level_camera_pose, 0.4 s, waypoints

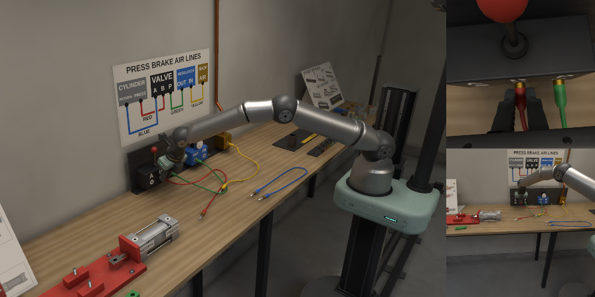R -217 691 1229, -37 89 29, 62 0 78, 13. Camera 1598, 1 42 91, 100 -2 0
R446673557463589529562500578013

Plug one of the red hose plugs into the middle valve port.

R446672557463588529562500578000
